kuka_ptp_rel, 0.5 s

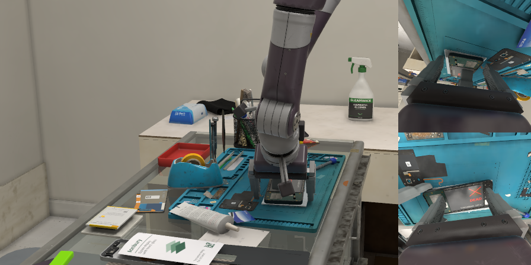R joints -43 53 35 57 -3 35 -142, 405 129 34, 1 -3 -100, 14 -99 3, 94. L joints 25 40 55 76 61 39 -165, 384 205 26, 7 -57 -82, 99 14 0, 94. Torso joints 923. Base. Camera 121 1414 486, 33 -91 -26, -94 -33 -3

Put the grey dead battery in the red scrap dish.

R: PTP_REL {A1 0.07, A2 0.56, A3 -0.09, A4 -0.34, A5 -0.01, A6 -0.12, A7 -0.06}
L: PTP_REL {A1 0.07, A2 0.14, A3 -0.17, A4 -0.04, A5 -0.28, A6 0.14, A7 0.23}
L: GRIP(67.8)
